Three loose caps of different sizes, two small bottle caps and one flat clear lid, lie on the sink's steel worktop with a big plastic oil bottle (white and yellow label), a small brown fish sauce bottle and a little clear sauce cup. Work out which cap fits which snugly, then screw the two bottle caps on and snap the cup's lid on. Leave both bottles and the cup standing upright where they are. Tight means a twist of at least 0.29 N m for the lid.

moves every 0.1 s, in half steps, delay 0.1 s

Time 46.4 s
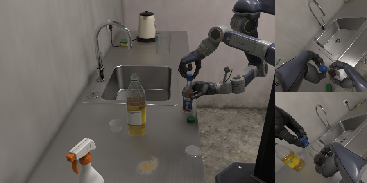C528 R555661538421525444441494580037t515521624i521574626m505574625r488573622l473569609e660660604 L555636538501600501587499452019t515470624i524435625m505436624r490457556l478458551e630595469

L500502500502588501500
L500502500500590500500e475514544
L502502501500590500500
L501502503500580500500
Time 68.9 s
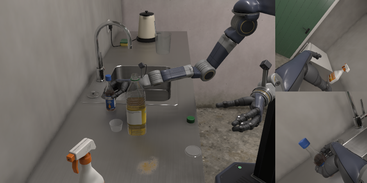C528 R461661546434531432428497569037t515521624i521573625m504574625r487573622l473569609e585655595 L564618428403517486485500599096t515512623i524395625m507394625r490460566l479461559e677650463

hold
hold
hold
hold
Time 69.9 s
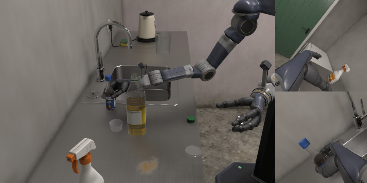C528 R461661546433531432428496569038t515520624i521573625m504574625r487573622l473569609e585655595 L564618428403518486486500599096t515512623i524395625m507394625r490460566l479461559e677650463

Rt500498500i500502500m500502500r500502500l500503500
Rt500498500i500503500m500503500r500504500l500504500
Rt499496500i500504500m500504500r500505500l500506500
Rt500486500i500513500m500512500r500512500l500516500
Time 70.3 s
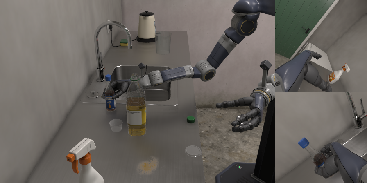C528 R461662546434531432428497569044t515518624i521576625m504577625r487576622l473572609e585655595 L564618428403518486486500599096t515512623i524395625m507394625r490460566l479461559e677650463

Rt500484500i500516500m500516500r500515500l500520498
Rt500488500i500511500m500511500l500515498
Rt500495500m500504500
Rt500499500
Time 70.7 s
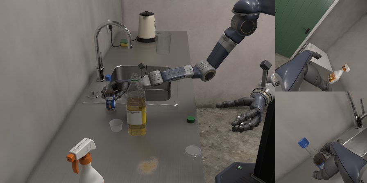C528 R461662546434531432428497569074t515502624i521591626m504592625r487591622l472593608e585655595 L564618428403518486485500599096t515512623i524395625m507394625r490460566l479461559e677650463

Rt500501500i500499500
hold
hold
R502496501
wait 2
R502496501
R507494505
R521488519
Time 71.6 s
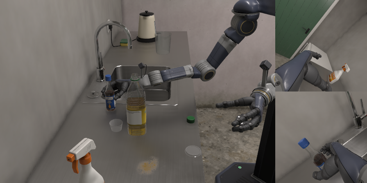C528 R461661546434531432428497569073t515503624i521591626m504591625r487592622l472593608e585655595 L564618428403518486486500599096t515512623i524395625m507394625r490460566l479461559e677650463

R536482535
R548474548
R556468556
R559464559
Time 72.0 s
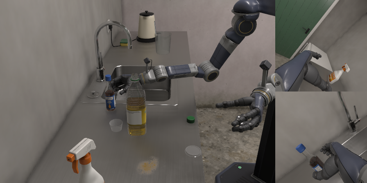C528 R469657554433531432428497569073t515503624i521591626m504591625r487592622l472593608e592659600 L564618428403517486486500599096t515512623i524395625m507394625r490460566l479461559e677650463

R557460558e546514537
R554458555e541510533
R549458551
R540464541
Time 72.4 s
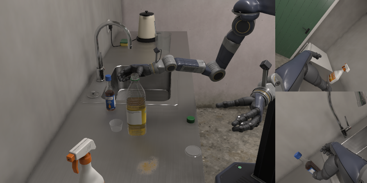C528 R482649567433531432428497569073t515503624i521591626m504591625r487592622l472593608e603663607 L564618428403518486486500599096t515512623i524395625m507394625r490460566l479461559e677649463

R528474528
R514488514
R505496504
hold
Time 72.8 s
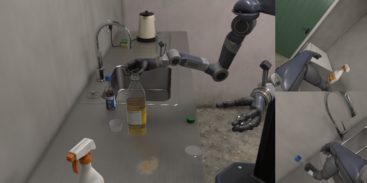C528 R486645571434531432428497569073t515503624i521591626m504591625r487592622l472593608e607664609 L564618428403518486486500599096t515512623i524395625m507394625r490460566l479461559e677649463

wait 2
Rt500498500i499503500m500493499r501498499
Rt500493500i497508500m500477490r501481495l501490502
Rt500488500i495512499m501458469r502456477l505464498
Rt500488499i495511498m502462455r502455457l507447476
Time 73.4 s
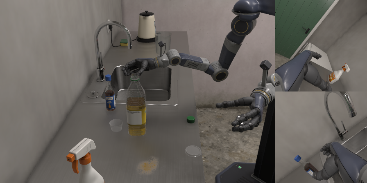C528 R486644571434531432428497569072t515498624i519597626m504575619r488579619l473586610e607664609 L564618428403518486486500599096t515512623i524395625m507394625r490460566l479461559e677649463

Rm502478462r500470456l505460456
Rm501494480r500491469l502483456
Rt501499500m501499493r501498490l499500477
Ri500501500r501500498l500502493
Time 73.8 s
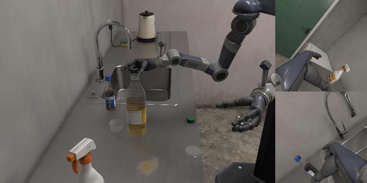C528 R486644571434531432428497569071t515489623i515605624m506544576r489540571l479538565e607664609 L564618428403518486486500599096t515512623i524395625m507394625r490460566l479461559e677649463

Rr501500498l500501497
Rr500500496l501500497
Rr500500496
Li499499500r500500502
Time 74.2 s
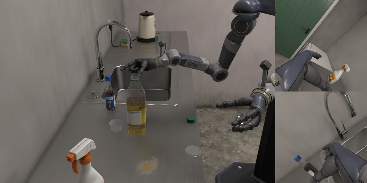C528 R486645571434531432428497569071t515488623i515606624m506544575r490540568l479539560e607664609 L564618428403518486486500599096t515512623i524395625m507394625r490460566l479461559e677649463

Lm499500501r499502515l501503506
Li498499500m498500501r498486543l500499528
Li498499500m498500500r494452553l496474546
Lm498500500r498440539l491439537
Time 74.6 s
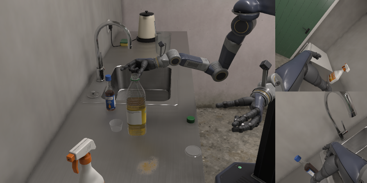C528 R486645571434531432428497569071t515488623i515606624m506544575r490540566l479539560e607664609 L564618428403518486486500599096t515512623i522394624m505394626r489457597l480464578e677649463

Li499500500r499448513l493441516
Lr502476500
Lr501489498l500487495
R506498496t500504501i500495501 L504498501502500501500r500495499l500493497
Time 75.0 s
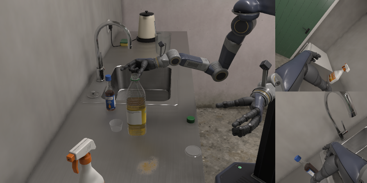C528 R486645571434531432428497569071t515488623i515606624m506544575r490540566l479539560e607664609 L564618428403518486486500599096t515512623i521394624m504394625r488397623l472401605e677649463

R517498477505496498500t500511501i500488502 L504496501
R531500454510490497500t500512501i500488501 L504496500
R542500430512484496500t500512499i500487495 L504498500500498500500
R550500414516482493500t500510494i500491494e495500496 L504498500l500498499
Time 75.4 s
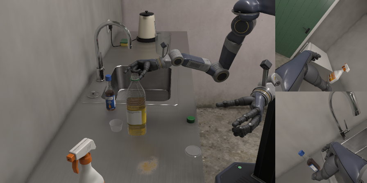C528 R491645564438536431424495565054t516499624i515593625m506544575r490540566l479539560e608664608 L564617428403518486485500599096t515512623i521394624m504394625r487393622l472398603e677649463

R556500404518480492500t500506495i500494493e486498497
R559500403520480493500t500504497i500499500e481496495
R559502401520478493500t500507501i500492498m500500498r500500498l500500499e473492492
R558500400518478492500t502500498i500500499m500500499r500501500l500500501e463488490
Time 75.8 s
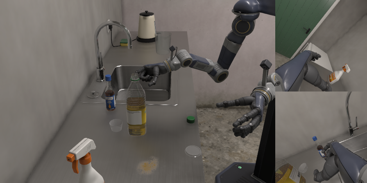C528 R503646543451549428415491552041t516508620i515585620m506544575r490540566l479539560e606664606 L565617428403518485485499599096t515512623i521394624m504394625r487393622l472396602e677649463

R558500400518480492500t499499497l500500501e454486487
R559502401518480492500m500500501r500500501e447482482
R558502400517478494500e441476475
R558502400518478492500l500500499e438472467
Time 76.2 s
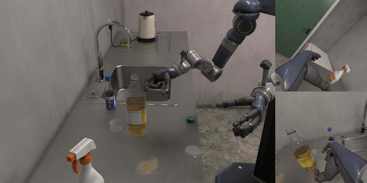C528 R517647518467563429407490535041t515508617i515585618m506544574r490540566l479539560e594660602 L565618428403518485485499599096t515512623i521394624m504394625r487393622l472396602e677649463

R558500400518478492500e435466456
R559500401520478493500e440462445
R559502401520480493500e445460436
R558502400518480492500e450456429
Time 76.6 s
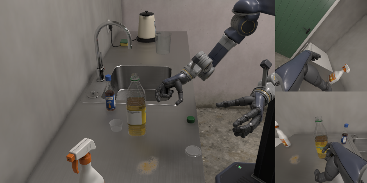C528 R528648498480573435402492520041t515508617i515585618m506544574r490540566l479539559e584654594 L565617428403518485485499599096t515512623i521394624m504394625r487393622l472396602e677649463

R558502400518478492500e459454422
R558500400517478494500e469452418
R555500406517480494500e480452417
R549500418516484493500e489454423
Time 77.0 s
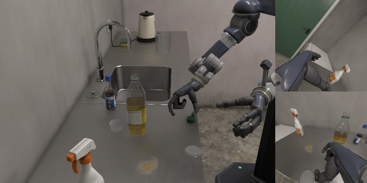C528 R541649476494582443400496504041t515508617i515585618m506544574r490540566l479539559e575644578 L565618427403518485485499599096t515512623i521394624m504394625r487393622l472396602e677650463

R539500438510486495500e497464441
R527500459508490497500
R513498482
hold
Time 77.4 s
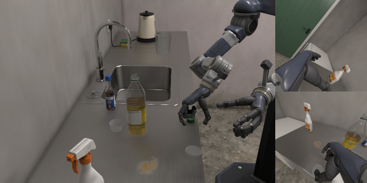C528 R548650463502587450400500495041t515508617i515585618m506544574r490540566l479539559e573636564 L565617427403518485485499599096t515512623i521394624m504394625r487393622l472396602e677649463

hold
R501500503
hold
L500498504
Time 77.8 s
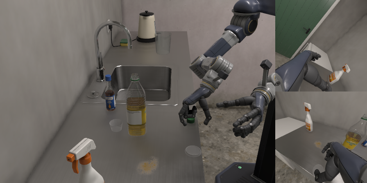C528 R548650463502587450400500495041t515508617i515585618m506544574r490540566l479539559e574636564 L565617428403518485485499599096t515512623i521394624m504394625r487393622l472396602e677649463

hold
hold
hold
Re486486503
Re469466509
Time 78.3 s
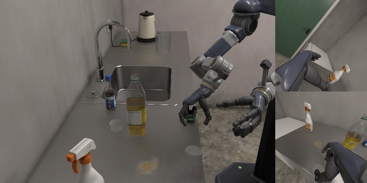C528 R548650463502587450400500495041t515508617i515585618m506544574r490540566l479539559e574636564 L565617428403518485485499599096t515512623i521394624m504394625r487393622l472396602e677649463

R499496502e461452513
Re462444511
Re464440510
Re469438507
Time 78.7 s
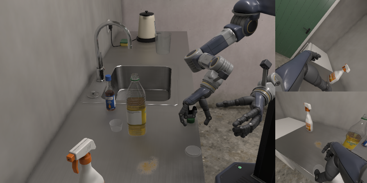C528 R548650463502587450400499495041t515508617i515585618m506544574r490540566l479539559e566627566 L564617428403518485485499599096t515512623i521394624m504394625r487393622l472396602e676650463

Re473436504
Re476432501
Re481430499
Re487442499
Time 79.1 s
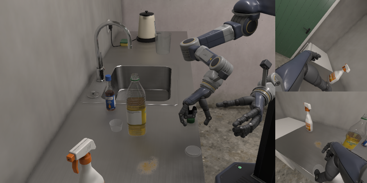C528 R548650463502587450400499495041t515508617i515585618m506544574r490540566l479539559e560613567 L565618428403518485485499599096t515512623i521394624m504394625r487393622l472396602e677650463

hold
hold
hold
hold
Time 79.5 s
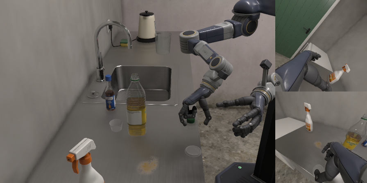C528 R548650463502587450400500495041t515508617i515585618m506544574r490540566l479539559e558605567 L565617428403518485485499599096t515512623i521394624m504394625r487393622l472396602e676650463

R501500503 L501500503
R501510503e501510498 L501510503e500508500
R501524503e501524498 L501524503e501524498
R502538501e501540498 L502538501e500538500
R502548501e501548498 L502548501e501546503
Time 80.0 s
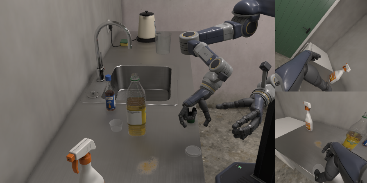C528 R548653463502587450400500495041t515508617i515585618m506544574r490540566l479539559e558608567 L565620428403517485485499599096t515512623i521394624m504394625r487393622l472396602e677652463

R502550501e501548498 L501550503e501546503
R501544503e500546500 L501546503e500544500
R501542503e500544500 L502542501e500542500
R501540503e500542500 L502540501e498540499
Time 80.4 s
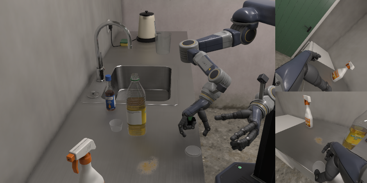C528 R548664463502587450400500495041t515508617i515585618m506544574r490540566l479539559e558618567 L564631428403517485485499599096t515512623i521394624m504394625r487393622l472396602e677662464

R501538503e501542498 L501538503e498540499
R501528503e501536498 L501530503e496536494
R502514501e499522497 L501514503e497522492
hold
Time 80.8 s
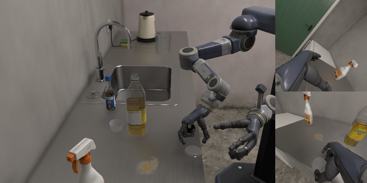C528 R548672463502587450400500495041t515508617i515585618m506544574r490540566l479539559e558627567 L564640428403518485485499599096t515512623i521394624m504394625r487393622l472396602e677671463

L503496503
hold
hold
R499506502500478500500
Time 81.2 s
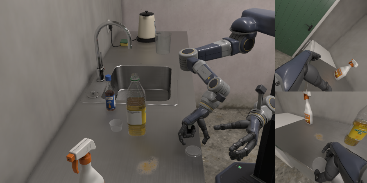C528 R548672463502587450400499495041t515508617i515585618m506544574r490540566l479539559e558628567 L565640428403518485485499599096t515512623i521394624m504394625r487393622l472396602e677672463

R497510501500456500500
R497512503500448500500e487504546
R497512503500446500500e489500539
R497510501498446499500e492500531
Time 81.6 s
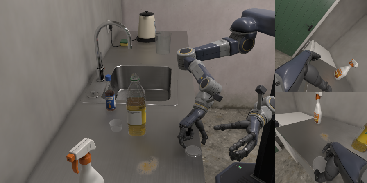C528 R549674463515587453405500469041t515508617i515585618m506544574r490540566l479539559e556629574 L565640428403518485485499599096t515512623i521394624m504394625r487393622l472396602e677672463

R497510501498446499500e497508520
R496510500500448500500e501514509
R496510499498452499500e504520500
R501512498497466501500
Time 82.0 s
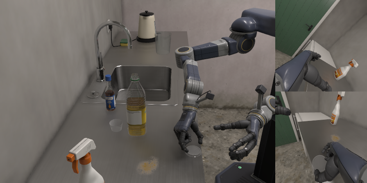C528 R548677463534587464428500431041t515508617i515585618m506544574r490540566l479539559e556631579 L565640428403518485485499599096t515512623i521394624m504394625r487393622l472396602e677672463

R502514501499484502500
R502512501
R501508503
R501506503
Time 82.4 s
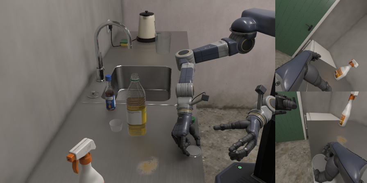C528 R548680463538587468436500423041t515508617i515585618m506544574r490540566l479539559e556633578 L565640428403518485485499599096t515512623i521394624m504394625r487393622l472396602e677672463

R501508503t500502497i500498497
R502510501t500504500i500496500m500500499r500500499
R502510501t499507499i500493499m500500497r500500497l500500498
Rt499509499i501492499l501500497
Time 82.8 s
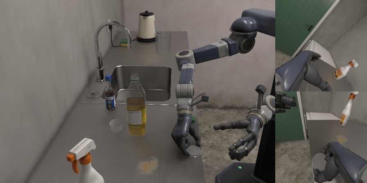C528 R548681463538587468436500423039t517509615i515583616m506544574r490540566l479539559e557634578 L565640428403518485485500599096t515512623i521394624m504394625r487393622l472396602e677672463

Rt499510499m500500497r500500497
Rt498504499i500498499m500500497r500500497l501501497
Rt499504499m500500497r500500497
Rt499505499i500497499m500500497r500500497l500500498
Rt499507499i500495499m500500497r500501497l500500498
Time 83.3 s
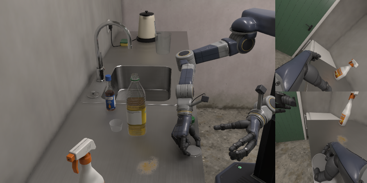C528 R548681463538587468436499423035t517511614i516580615m506544568r490540560l479540554e557634578 L565640428403518485485499599096t515512623i521394624m504394625r487393622l472396602e677672463

hold
R494496504t498508499i500494498m500500497r500501498l500501498
R485486505 L499498504
R473476504t499507499m500501497r499501498l500501498 L485500522500504500500
R464472510 L470500544500508500500
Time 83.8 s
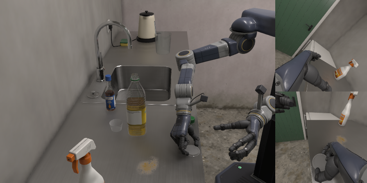C528 R547680463538587468436500423034t515512614i515580615m506544565r490541558l479541552e556634578 L564640428403518485485499599096t515512623i521394624m504394625r487393622l472396602e676672463

R462472526500506500500 L455502566500512500500e468492505
R463476546500512500500t501507499r500501499l500501499 L443502581500514500500e460488504
R473482571498522499500e487482568 L435502591500516500500e452486507
R480488591498530499500 L434504595500518500500e448486512
